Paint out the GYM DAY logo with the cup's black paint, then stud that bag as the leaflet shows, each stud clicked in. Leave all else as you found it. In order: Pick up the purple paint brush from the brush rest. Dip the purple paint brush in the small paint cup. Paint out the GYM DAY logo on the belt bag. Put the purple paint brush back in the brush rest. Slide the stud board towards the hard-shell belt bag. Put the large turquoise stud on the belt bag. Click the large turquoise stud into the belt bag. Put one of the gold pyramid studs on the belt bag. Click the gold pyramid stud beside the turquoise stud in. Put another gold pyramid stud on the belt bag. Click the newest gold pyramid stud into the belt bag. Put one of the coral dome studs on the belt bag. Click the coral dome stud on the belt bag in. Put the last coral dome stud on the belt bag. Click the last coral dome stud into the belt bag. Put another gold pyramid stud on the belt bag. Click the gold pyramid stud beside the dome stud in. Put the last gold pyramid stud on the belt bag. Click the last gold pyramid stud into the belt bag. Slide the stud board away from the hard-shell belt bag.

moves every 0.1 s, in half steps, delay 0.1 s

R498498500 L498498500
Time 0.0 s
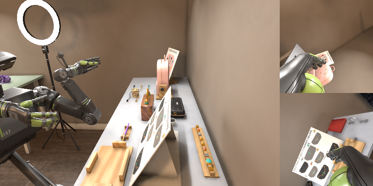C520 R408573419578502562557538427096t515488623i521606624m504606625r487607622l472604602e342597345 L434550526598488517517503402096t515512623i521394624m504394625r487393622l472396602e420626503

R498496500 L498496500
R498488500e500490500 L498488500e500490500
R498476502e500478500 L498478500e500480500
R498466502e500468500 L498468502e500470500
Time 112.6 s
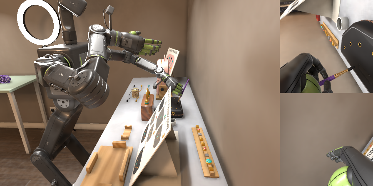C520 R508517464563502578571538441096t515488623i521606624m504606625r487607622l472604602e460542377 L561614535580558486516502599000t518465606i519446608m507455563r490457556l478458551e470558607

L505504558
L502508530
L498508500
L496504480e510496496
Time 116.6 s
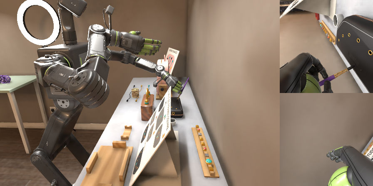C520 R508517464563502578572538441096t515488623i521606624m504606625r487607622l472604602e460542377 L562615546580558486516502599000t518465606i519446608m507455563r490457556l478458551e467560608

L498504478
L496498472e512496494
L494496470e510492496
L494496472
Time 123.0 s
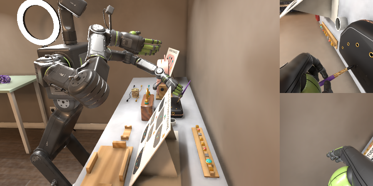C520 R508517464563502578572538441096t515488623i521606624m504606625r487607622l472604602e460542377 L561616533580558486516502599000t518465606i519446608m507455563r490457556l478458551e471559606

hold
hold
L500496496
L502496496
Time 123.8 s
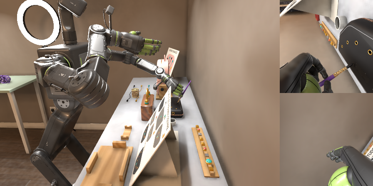C520 R508517464563502578572538441096t515488623i521606624m504606625r487607622l472604602e460542377 L562616535580558486516502599000t519465606i519446608m507455563r490457556l478458551e471560606

L498498502
L496498486
L496496478t499495498i501507495e514490494
L498496482
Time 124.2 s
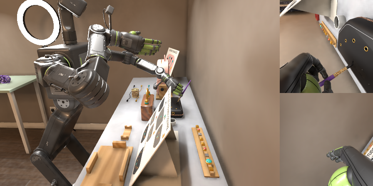C520 R508517464563502578572538441096t515488623i521606624m504606625r487607622l472604602e460542377 L561616535580558486516502599000t519465606i519446608m507455563r490457556l478458551e471559606

L498496496
L498498510
L498498518
L498498516
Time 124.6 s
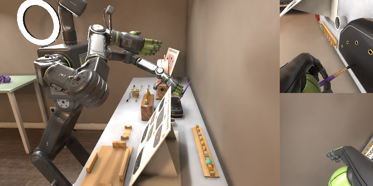C520 R508517464563502578571538441096t515488623i521606624m504606625r487607622l472604602e460542377 L561616534580558486516502599000t518465606i519446608m507455563r490457556l478458551e471559606

L498498502
L498498486
L496498478
L496496480
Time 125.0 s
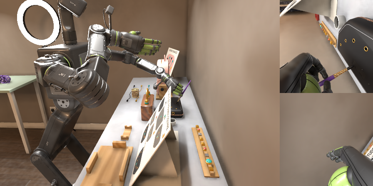C520 R508517464563502578572538441096t515488623i521606624m504606625r487607622l472604602e460542377 L561616535580558486516502599000t517465606i519446608m507455563r490457556l478458551e471559606

L492496488
L490496498
L492498508
L496498514
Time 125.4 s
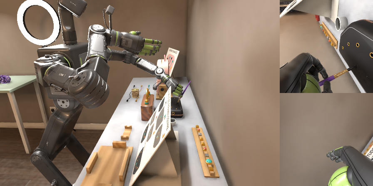C520 R508517464563502578571538441096t515488623i521606624m504606625r487607622l472604602e460542377 L560616533580558486516502599000t517465606i519446608m507455563r490457556l478458551e471559606

L498498518
L500496514
L498498502
L498498488
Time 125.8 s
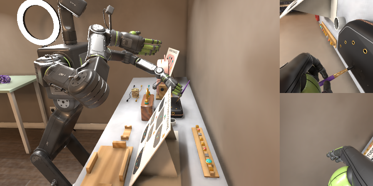C520 R508517464563502578572538441096t515488623i521606624m504606625r487607622l472604602e460542377 L560616537580558486516502599000t517465606i519446608m507455563r490457556l478458551e470559607

L496496480
L496496482
L498498494
L498498508
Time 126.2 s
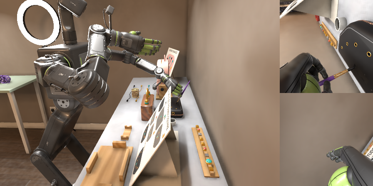C520 R508517464563502578572538441096t515488623i521606624m504606625r487607622l472604602e460542377 L560616534580558486516502599000t517465606i519446608m507455563r490457556l478458551e471559606

L498498516
L498496516
L498496502
L498498488
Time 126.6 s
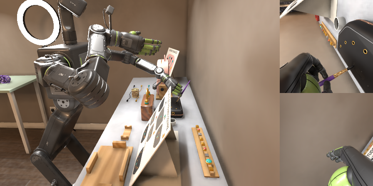C520 R508517464563502578572538441096t515488623i521606624m504606625r487607622l472604602e460542377 L560616536580558486516502599000t517465606i519446608m507455563r490457556l478458551e469559607

L498498480
L496496480
L492496488
L488498498
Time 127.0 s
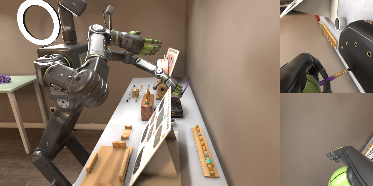C520 R508517464563502578572538441096t515488623i521606624m504606625r487607622l472604602e460542377 L560616533580558486516502599000t517465606i519446608m507455563r490457556l478458551e471559606

L492498508
L496498514
L500498518
L500498516
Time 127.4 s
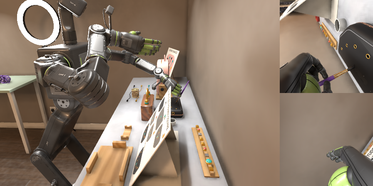C520 R508517464563502578572538441096t515488623i521606624m504606625r487607622l472604602e460542377 L559616535580558486516502599000t517465606i519446608m507455563r490457556l478458551e469559607

L498498502
L498496486
L496496478
L496496482
